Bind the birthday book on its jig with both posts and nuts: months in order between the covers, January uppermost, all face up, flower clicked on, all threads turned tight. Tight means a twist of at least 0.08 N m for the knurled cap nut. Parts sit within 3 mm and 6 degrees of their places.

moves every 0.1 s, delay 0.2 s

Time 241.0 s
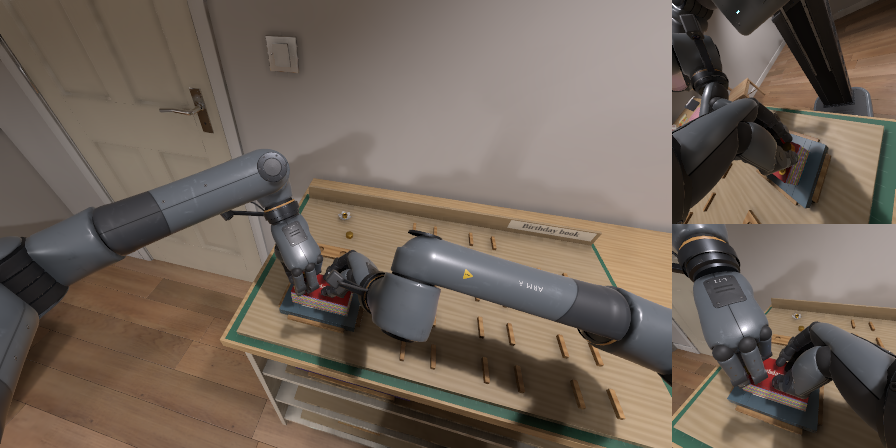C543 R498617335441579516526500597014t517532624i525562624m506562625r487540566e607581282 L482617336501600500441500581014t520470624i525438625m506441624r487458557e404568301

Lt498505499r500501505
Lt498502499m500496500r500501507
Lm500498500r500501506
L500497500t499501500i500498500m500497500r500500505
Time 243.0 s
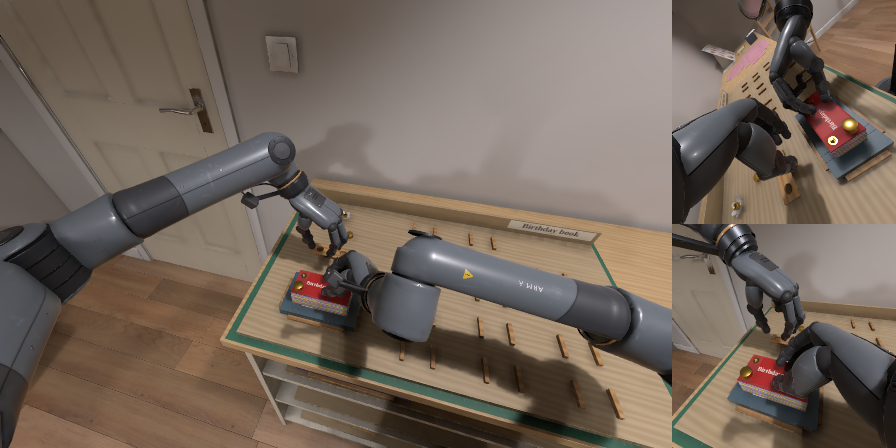C543 R497617335441579516526500597014t517532624i525562624m506562625r487540566e607581282 L493613358499600500404500528028t517475623i526431625m506431624r487460566e410567305

Rm500502501 L508502517501482500500e502497502
L509502517501482500500e503495503
L509502517500481500500
L509503517500481500500
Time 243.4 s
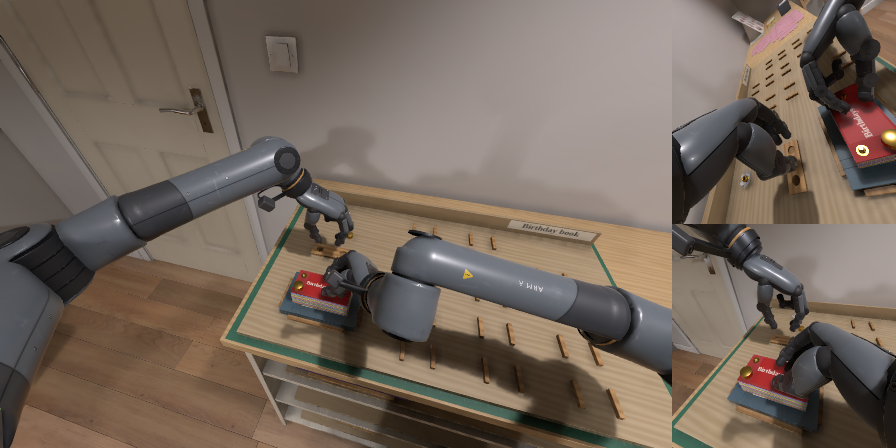C543 R498617335441579516526499597014t517532624i525562624m506562625r487540566e607581282 L497614366500600500400500499028t517475623i526431625m506431624r487460566e411567305

L509502518501481500500
L509503519501481500500
L510503520500481500500
L511503521500481500500
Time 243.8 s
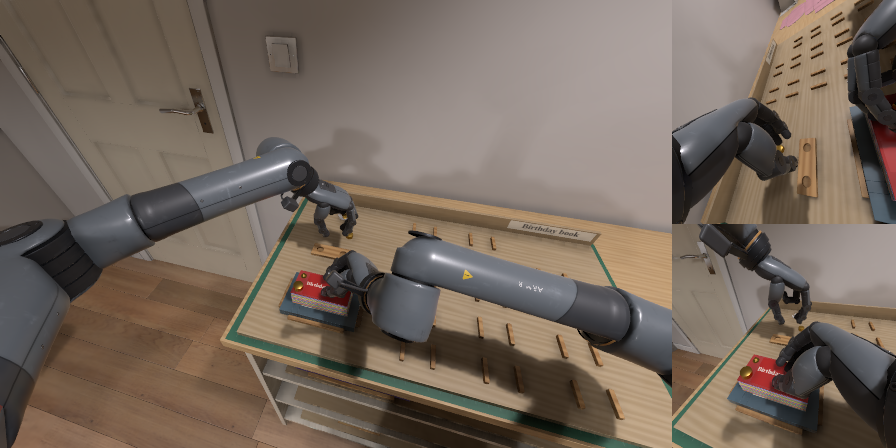C543 R497617335441579516526499597014t517532624i525562624m506562625r487540566e607581282 L501615373500600500404500471028t517475623i526431625m506431624r487460566e413566306

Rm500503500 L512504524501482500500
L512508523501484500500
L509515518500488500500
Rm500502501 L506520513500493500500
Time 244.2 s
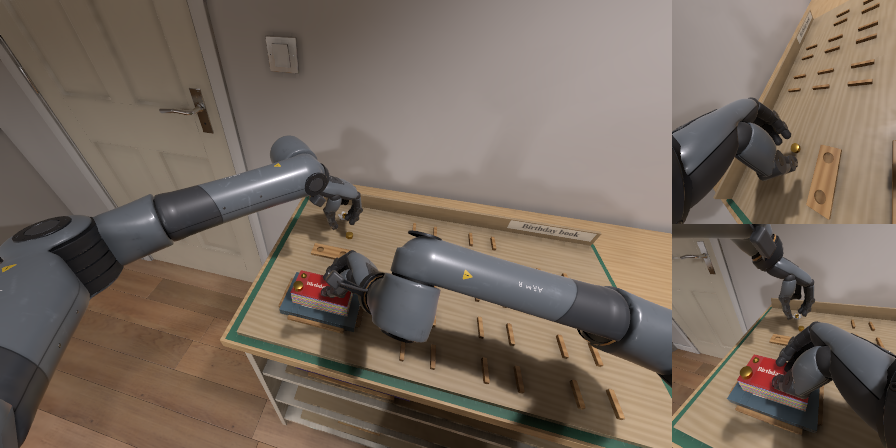C543 R498617335441579516526499597014t517532624i525562624m506562625r487540566e607581282 L506617383500600500416500445028t517475623i526431625m506431624r487460566e419567309

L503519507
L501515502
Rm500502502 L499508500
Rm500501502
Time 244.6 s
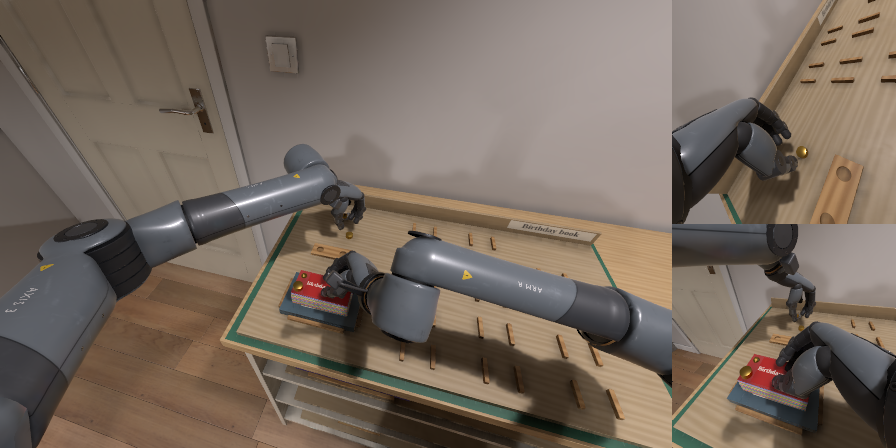C543 R497617335441579516526500597014t517532624i525562624m506563624r487540566e607581282 L509624388500600499423500436028t517475623i526431625m506431624r487460566e426570311

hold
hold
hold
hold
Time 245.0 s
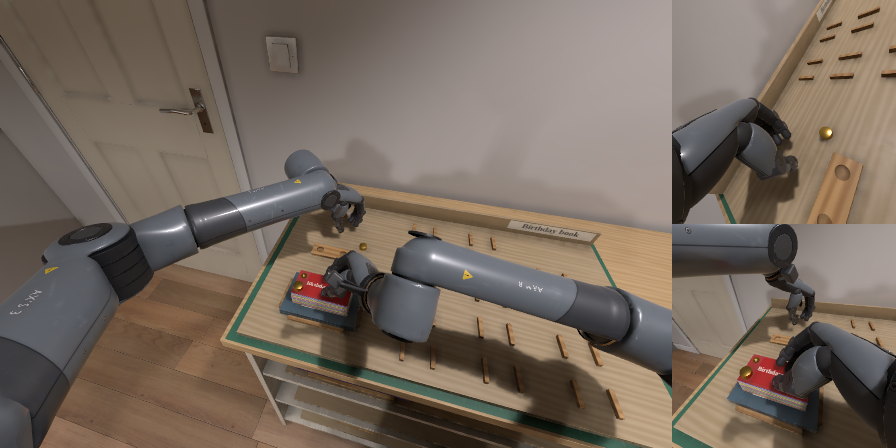C543 R498617335441579516526500597014t517532624i525562624m506562625r487540566e607581282 L509626388500600500423500436028t517475623i526431625m506431624r487460566e426571310

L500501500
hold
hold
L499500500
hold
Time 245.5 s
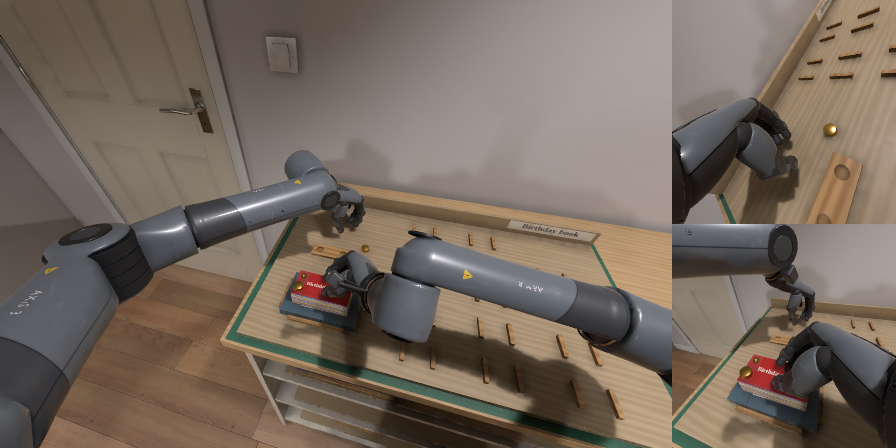C543 R497617335441579516526500597014t517532624i525562624m506562625r487540566e607581282 L509626388500600500423500436028t517475623i526431625m506431624r487460566e426572310

L500500500
L504500496
Rm500503501 L509500491
L514501484
L519500478e499500500
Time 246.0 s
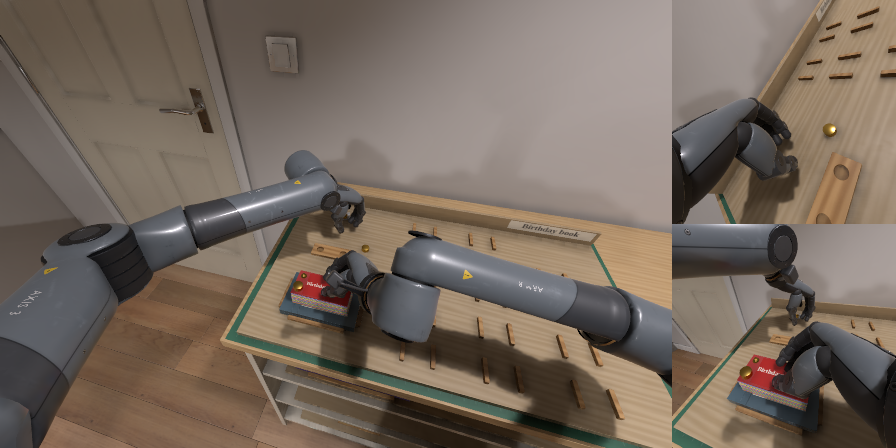C543 R498617335441579516526500597014t517532624i525562624m506562625r487540566e607581282 L509626388500600500423500436028t517475623i526431625m506431624r487460566e426572310

L518500479
L513500485
L508501492
hold
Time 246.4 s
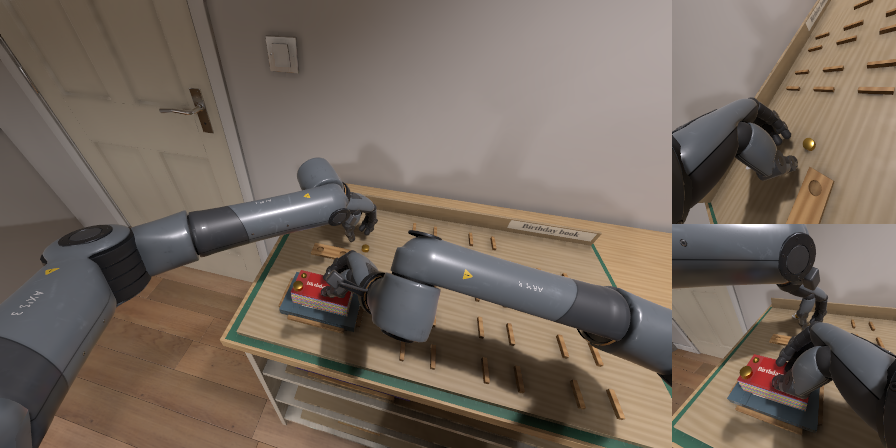C543 R497617335441579516526500597014t517532624i525562624m506562624r487540566e607581283 L516626380500600500423500436028t517475623i526431625m506431624r487460566e425572310

hold
L500500500
hold
hold
hold
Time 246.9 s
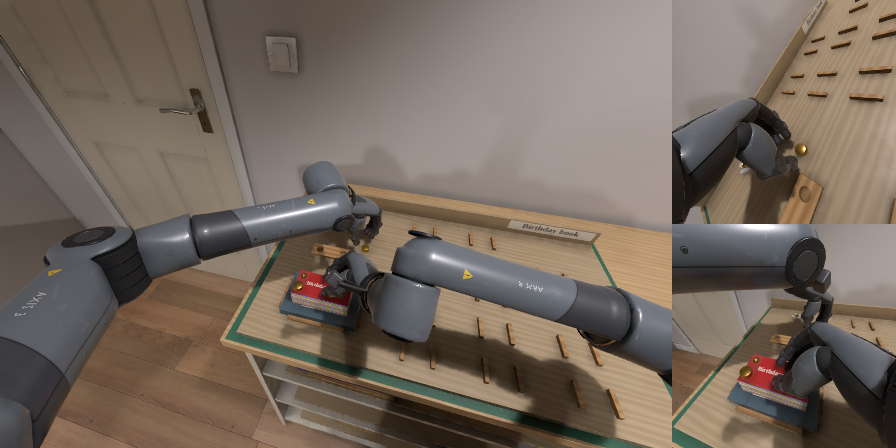C543 R497617335441579516526500597014t517532624i525562624m506562624r487540566e607581282 L518626377500600500423500436028t517475623i526431625m506431624r487460566e426573310

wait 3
Rm500502501
hold
Rm500501502
L502503498
L504506496
L504510495
L504513496
L503512497
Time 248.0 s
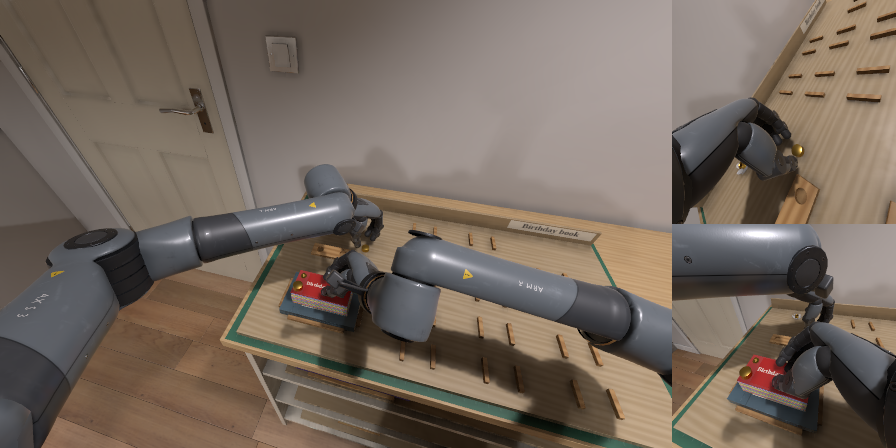C543 R498617335441579516526499597014t517532624i525562624m506562625r487540566e607581282 L519627377500600500423500436028t517475623i526431625m506431624r487460566e426573310

Rm500503501 L501509499
L500506500
hold
hold
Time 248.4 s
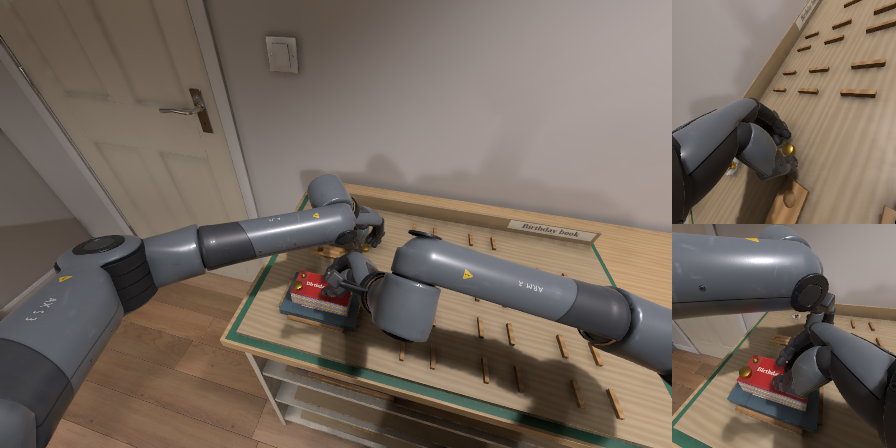C543 R497617335441579516526499597013t517532624i525562624m506561625r487540566e607581282 L520632375500600500423500436028t517475623i525431625m506431624r487460566e427576309

Rm500503500 Lt500498500i500503500m500502500
Lt500495500i500505500m500505500
hold
Lt500496500i499506499m500505500
L499502500t500497500i499507499m500505500
Rm500502502 Lt500497500i499507499m500505500
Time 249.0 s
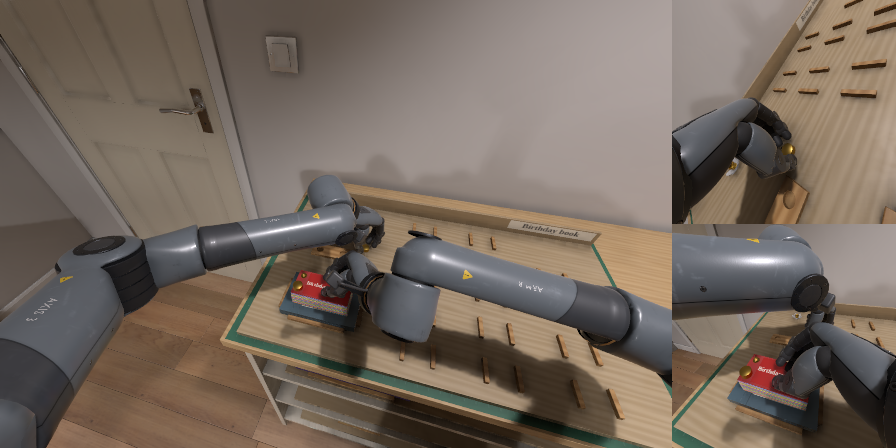C543 R497617335441579516526500597014t517532624i525562624m506563624r487540566e607581282 L520632375501600500423501436022t517472623i525433625m506435624r487460566e427576309

Lt500497500m500505500
Lt500502500i500499500m500505500
Lt500497499i500501499m500501499
Lt501493498i500504499m500502498r500500498
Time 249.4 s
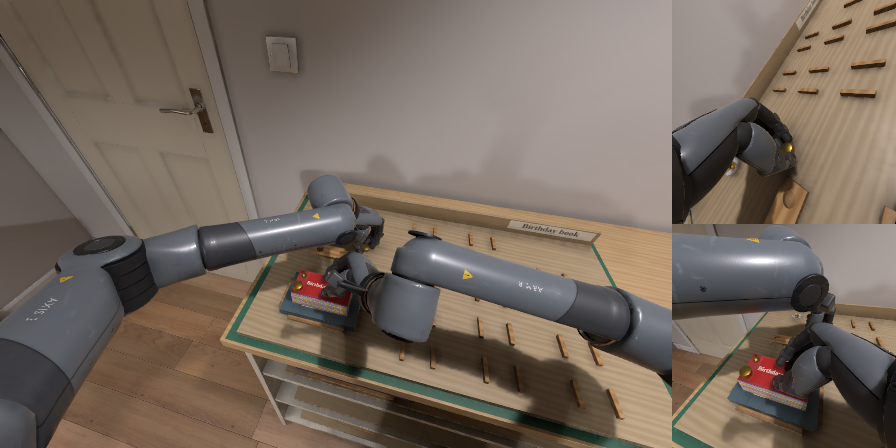C543 R497617335441579516526500597014t517532624i525562624m506563624r487540566e607581283 L520632375500600500423500436014t517470624i525438625m506440625r487460566e427576309

Lt501487496i500506498m500504497r500500497
Rm500502501 Lt501488497m500504498
L500501501r500500497
L500495501r500500497
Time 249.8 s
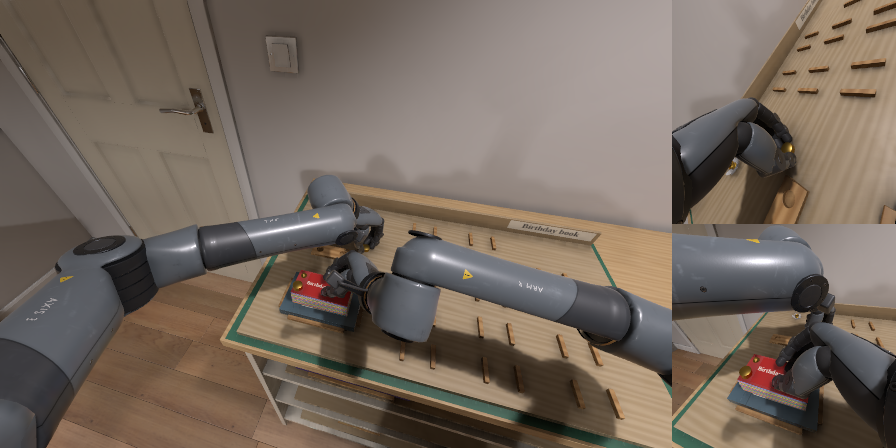C543 R498617335441579516526499597014t517532624i525562624m506562625r487540566e607581283 L520632375500600500423500436013t517470623i525439624m506441624r487460565e427576309

L500487501
L500474501r500500497
L499463499
L494460495
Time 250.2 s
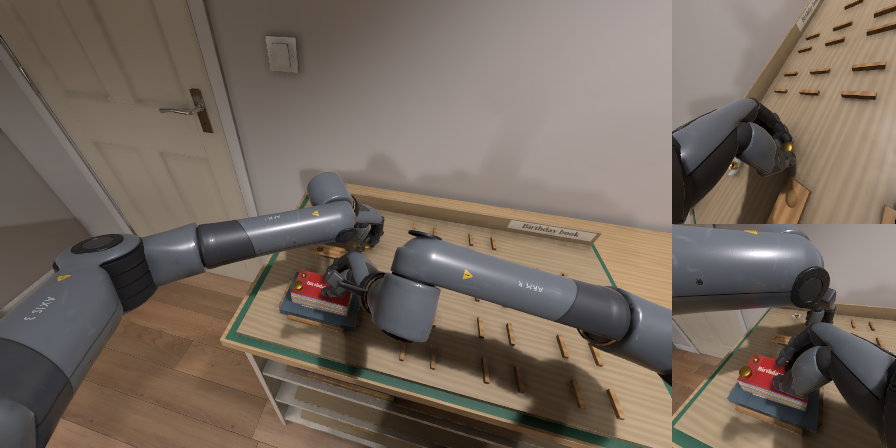C543 R497617335441579516526500597014t517532624i525562624m506562624r487540566e607581282 L520629375500600500423500436012t517468623i525439624m506441624r487460561e427575309

L486464489r500499498e480482498
Rm500502502 L475476479e469487491
L465489470500499501500e458492482
L460497465r500499498e456498476
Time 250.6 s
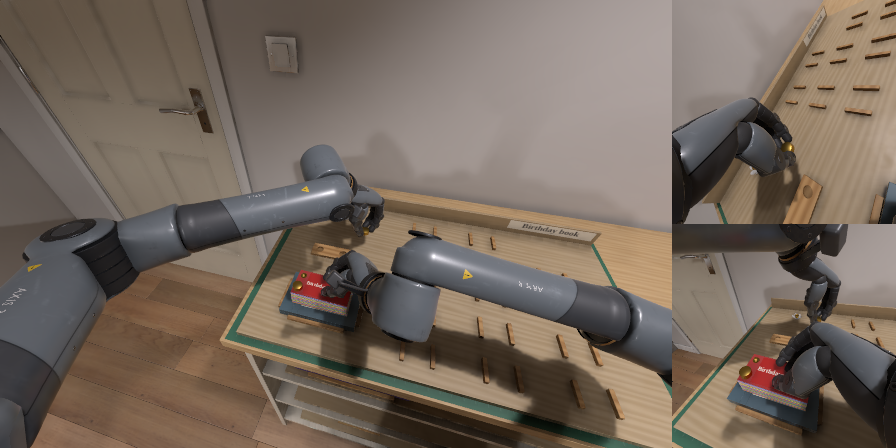C543 R497617335441579516526500597014t517532624i525562624m506562624r487540566e607581282 L517613373500600500423501436012t517468623i525439624m506441624r487459559e421568310

L458500464499499500500e455496471
L458501465499498500500
L459501466
L465503469
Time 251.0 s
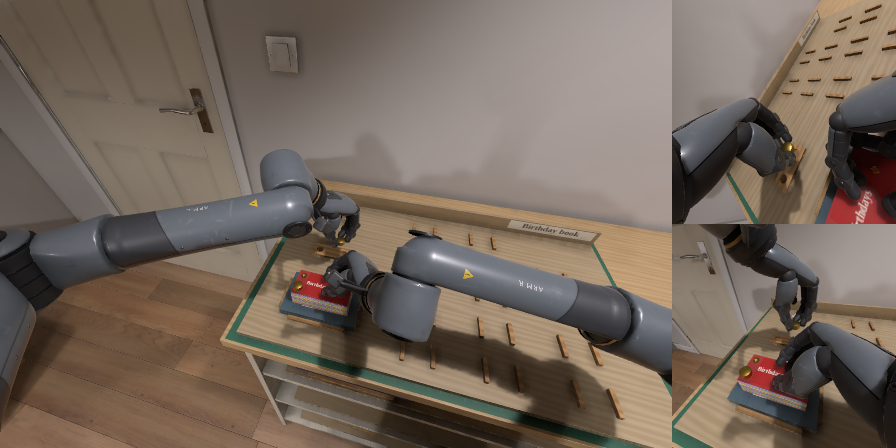C543 R498617335441579516526500597014t517532624i525562624m506562625r487540566e607581282 L501610359500600501424501435012t517468623i525439624m506441624r487458557e402566300

L472504475
Rm500502501 L483508485499499500500
L492511494
L498508499
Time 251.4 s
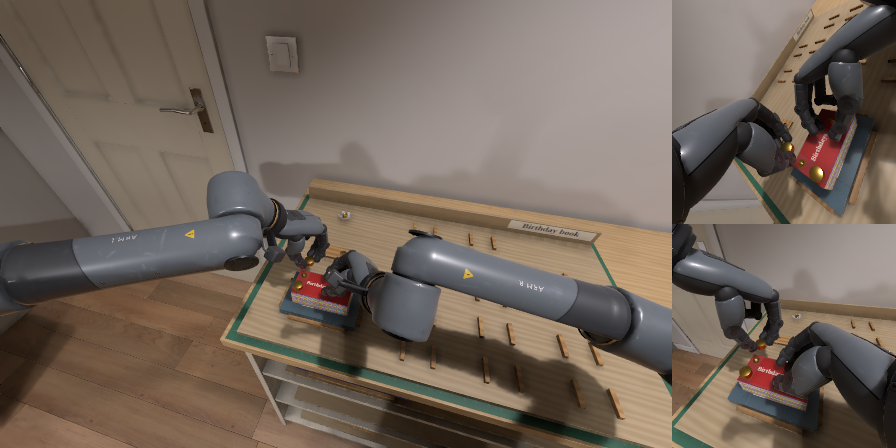C543 R498617335441579516526500597014t517532624i525562624m506562625r487540566e607581283 L486611346500600501425501434012t517468623i525439624m506441624r486458556e388561286

hold
hold
L500501500
Rm500503500
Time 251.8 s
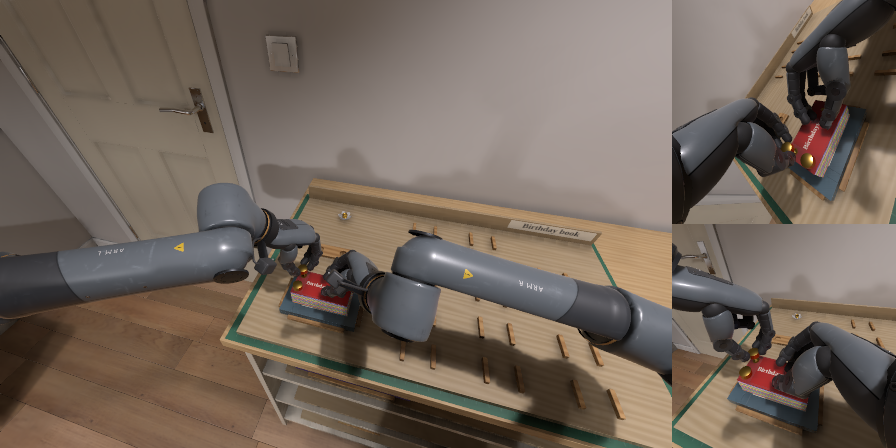C543 R497617335441579516526500597014t517532624i525562624m506562625r487540566e607581282 L484614344500600501426500433012t517468623i525439624m506441624r486458556e386562283

L500502500
L500503500
L500503500
L500502500
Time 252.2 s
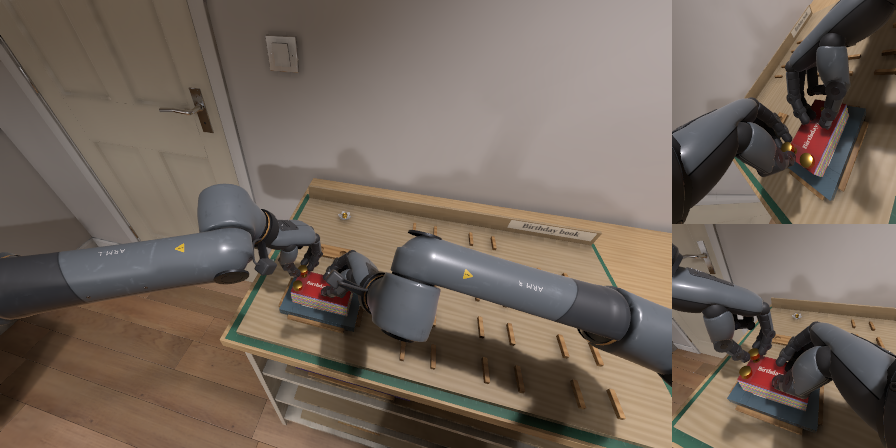C543 R497617335441579516526500597014t517532624i525562624m506562624r487540566e607581282 L484614344500600500426500433012t517468623i525439624m506441624r486458556e386562283

Rm500502502 L500501501
L499502502
hold
L499502501
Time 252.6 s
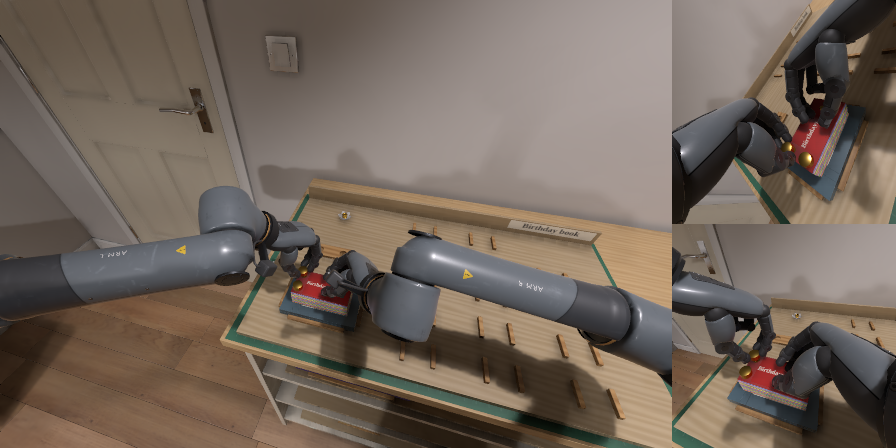C543 R497617335441579516526500597014t517532624i525562624m506563624r487540566e607581282 L484615344500600500426500433012t517468623i525439624m506441624r486458556e386563283

L500503501
L500503500
hold
hold
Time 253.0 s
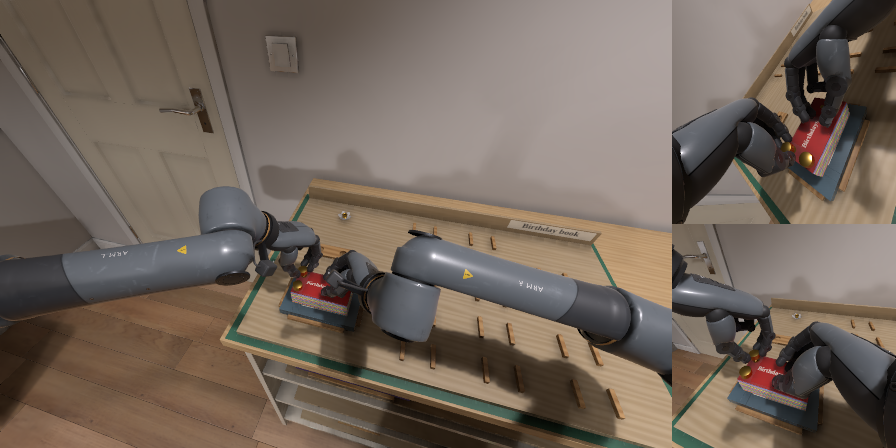C543 R497617335441579516526500597014t517532624i525562624m506563625r487540566e607581283 L484616344500600501426501433012t517468623i525439624m506441624r486458556e386563284

Rm500501501
hold
L500500500
L500497500
L501497499
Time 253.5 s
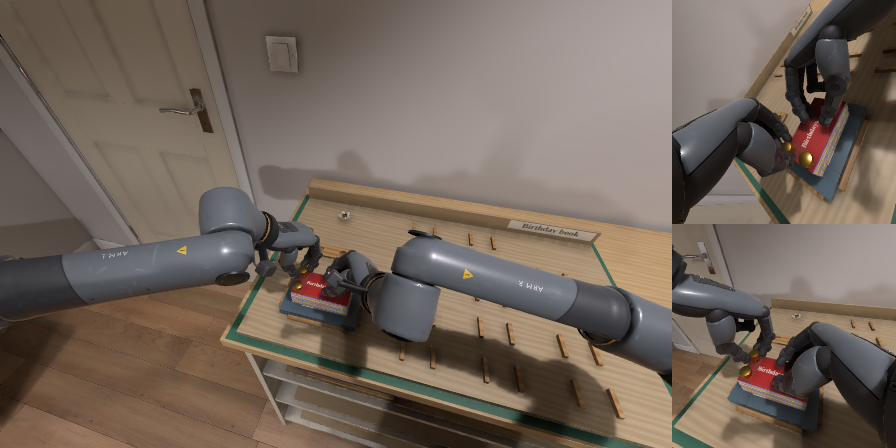C543 R497617335441579516526500597014t517532624i525562624m506562625r487540566e607581283 L484616344500600501426501433012t517468623i525439624m506441624r486458556e386563283

L502499497
hold
L500501499
L500501501
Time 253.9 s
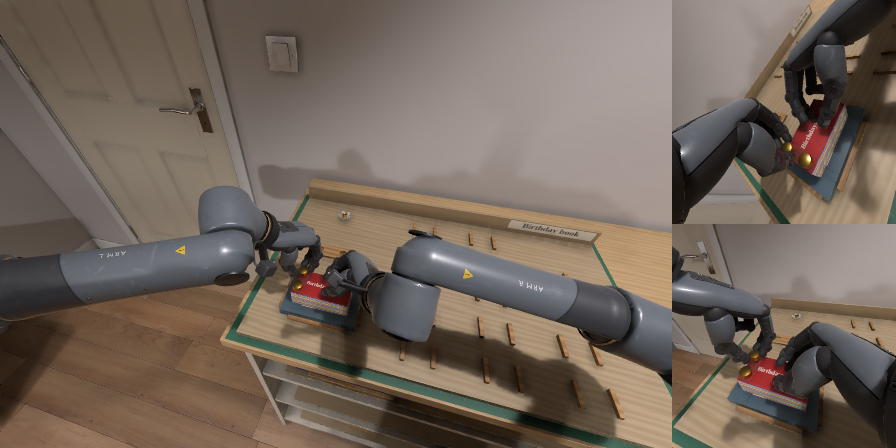C543 R497617335441579516526500597014t517532624i525562624m506562624r487540566e607581282 L484615343500600500426500433012t517468623i525439624m506441624r486458556e386563283

L500502502
Rm500502501 L499502502
L499502501
hold
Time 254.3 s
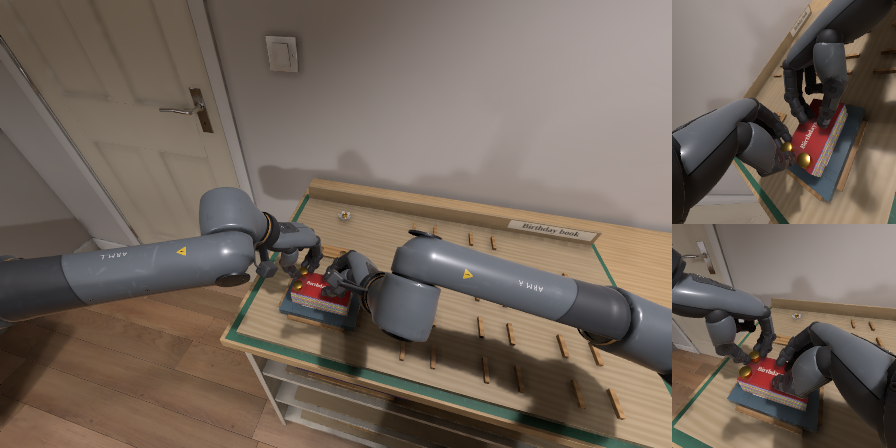C543 R497617335441579516526500597014t517532624i525562624m506562625r487540566e607581282 L484615343500600500426500433012t517468623i525439624m506441624r486458556e386563283

L500502500
Rm500503501
hold
hold
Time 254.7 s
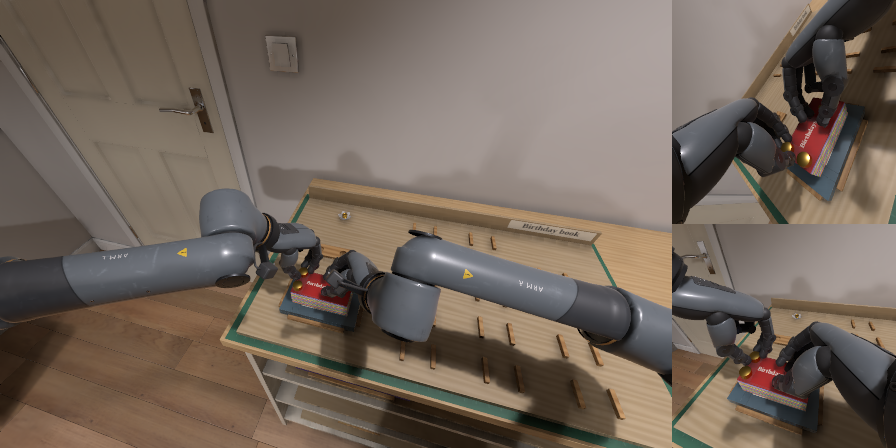C543 R497617335441579516526500597014t517532624i525562624m506562624r487540566e607581283 L484616344500600501426500433012t517468623i525439624m506441624r486458556e386563283

L500501500499518500500
Rm500502502 L499501500499537501500
L499501501500543500500
L500501501500544499500
L501500501499544499500
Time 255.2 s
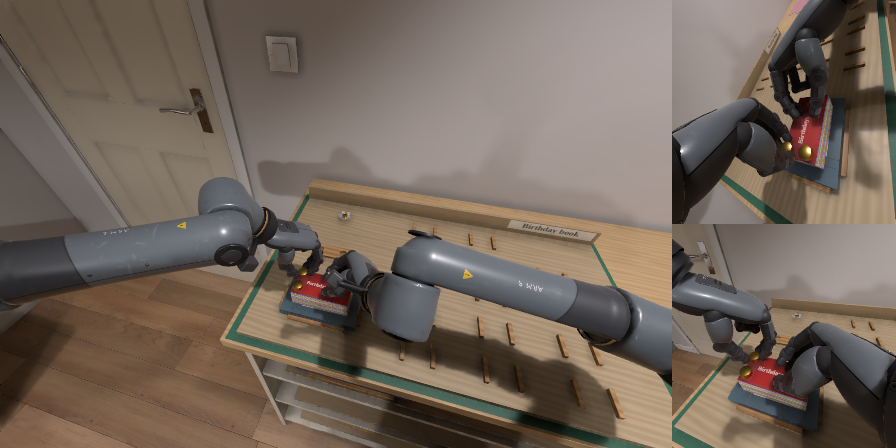C543 R497617335441579516526500597014t517532624i525562624m506563625r487540566e607581283 L483616344499600500411499455012t517468623i525439624m506441624r486458556e387560285

Rm500502501 L501500501499544500500
L501500501500544500500
L501500500500541499500
L501499500499526500500
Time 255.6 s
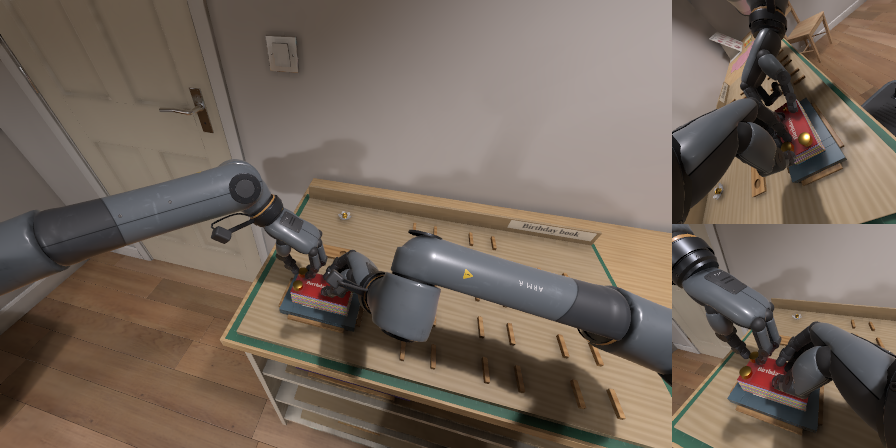C543 R498617335441579516526499597014t517532624i525562624m506562625r487540566e607581282 L484616344500600500403499526012t517468623i525439624m506441624r486458556e394561293

L501498500
Rm500503501 L500498501
L500498500500500500500t499491498i500507499r500499500
hold
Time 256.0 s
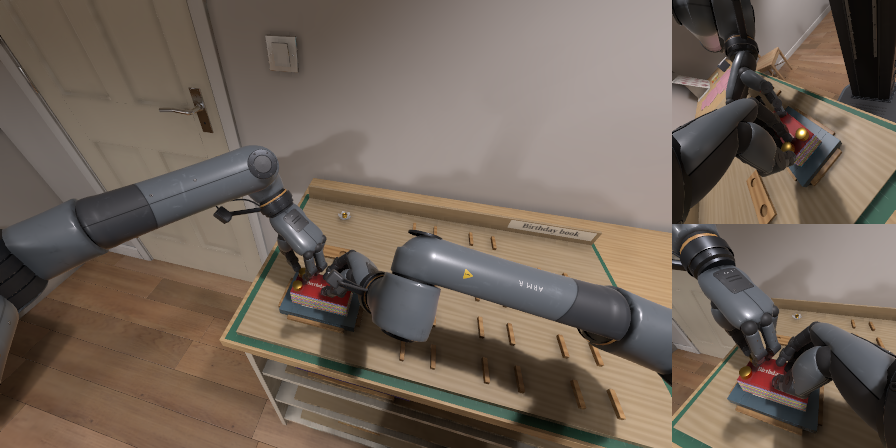C543 R497617335441579516526500597014t517532624i525562624m506562625r487540566e607581282 L484616344500600500416500555012t517468623i525438624m506441624r486458556e401564299

hold
hold
L500499500500503500500t501492498i500504498m500503499
L500499500500505500500t500497499i500501499m500501499
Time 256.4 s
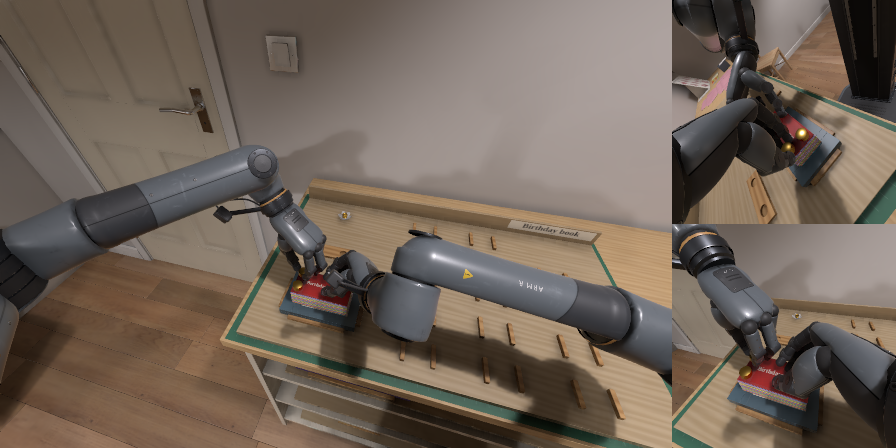C543 R497617335441579516526500597014t517532624i525562624m506562625r487540566e607581282 L484616344500600500416500555012t516469623i525439625m506441624r486457556e402564299

L501499501500506500500t500501500i500499500m500499500
L501499500500502500500i500499500m500499500
L500500500500485500500t500502500i500498500m500498500e488493492
L500501500500467500500t500502500i500498500m500497500
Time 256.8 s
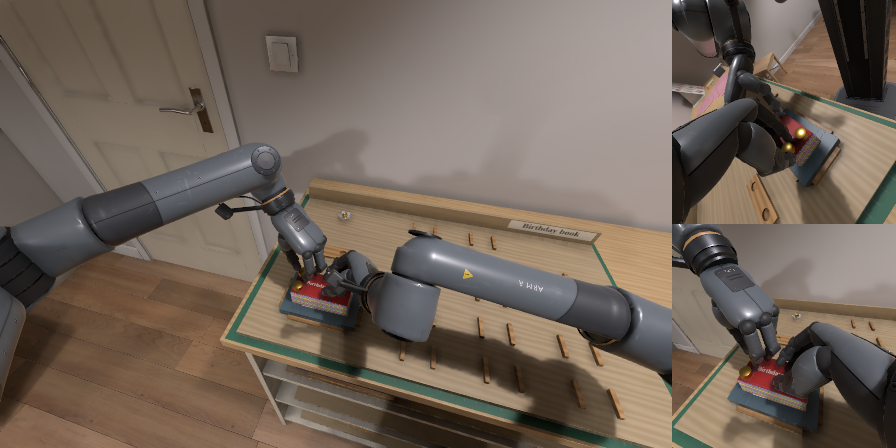C543 R497617335441579516526500597014t517532624i525562624m506562625r487540566e607581282 L484616344500600500420500560015t516470624i525438625m506440624r486457556e403564300

L500501499500459500500t500503500i500497500
L500502498500457500500t500501500i500497500m500497500r500501502
L500502499500457501500i500498500r500502504
L500502500500457501500t501496500i500503500m500503500r500503510
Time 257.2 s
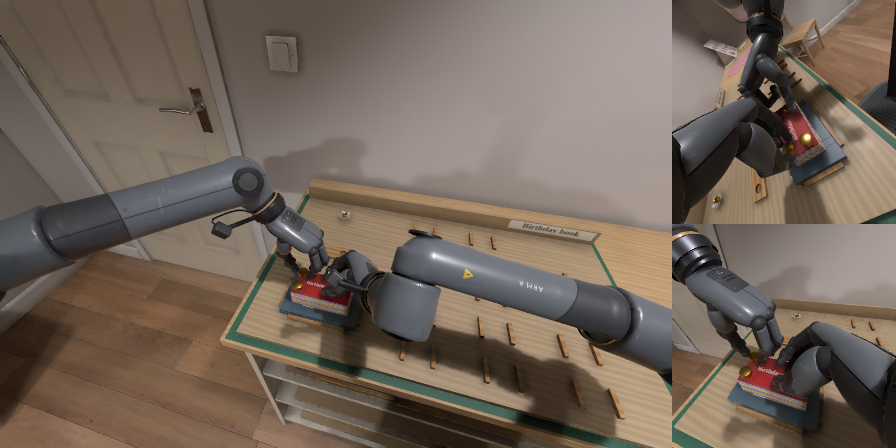C543 R498617335441579516526500597014t517532624i525562624m506562625r487540566e607581283 L484616344500600500401500516020t516472624i525435625m506437624r486457556e395561295

Rm500502501 L500502500501457500500t501494500i500505500m500504500
L501502499501460499500m500504500
L501501499501472499500t500498500i499505500m500505500
L501500500501485500500i500501500m500501500
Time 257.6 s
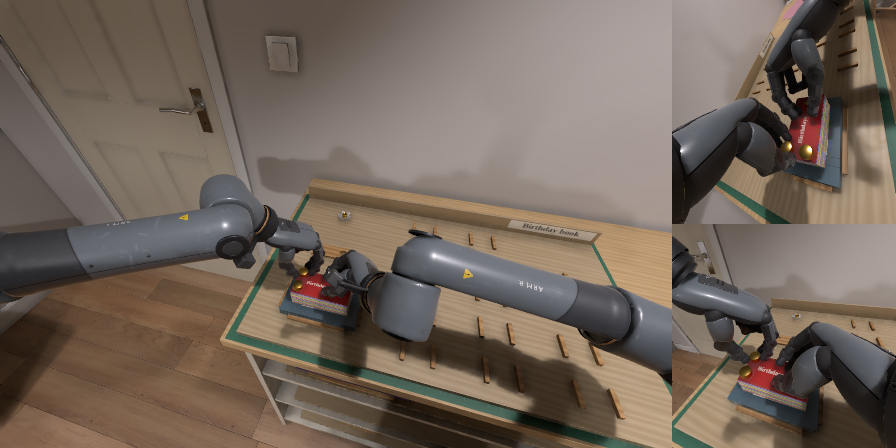C543 R497617335441579516526500597014t517532624i525562624m506562625r487540566e607581283 L484616344499600500411499454015t517469624i525437625m506439624r487460565e388558286

L501501501500492500500t501493498i500503499m500502499r500500499
Lt502487496i500504498m500503498r500500497
L499501500500514500500t502485495i500506498m500505497
L499501500500533500500t502486496r500500497
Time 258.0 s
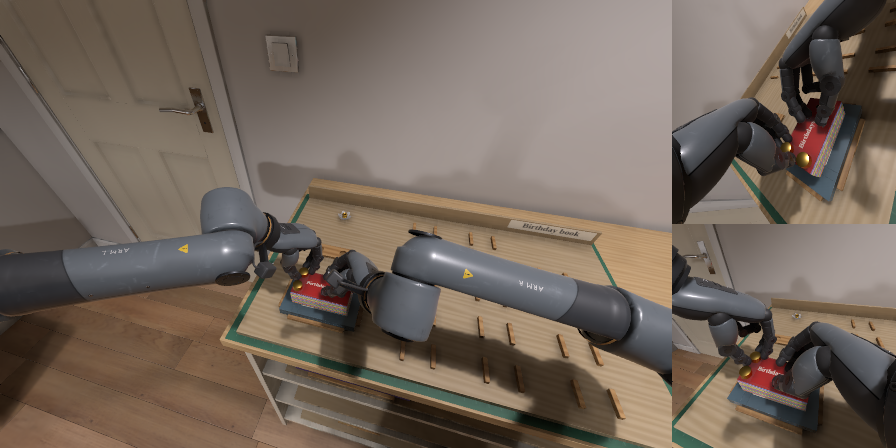C543 R497617335441579516526500597014t517532624i525562624m506562624r487540566e607581283 L484616344500600500424500435013t516469624i525439625m506440625r487460566e387561284

Rm500501501 L500500501500542500500i499507498m500506497r500500497
L500499501500544500500m500506498
L500499500500544500500r500500497
L500499500499544499500
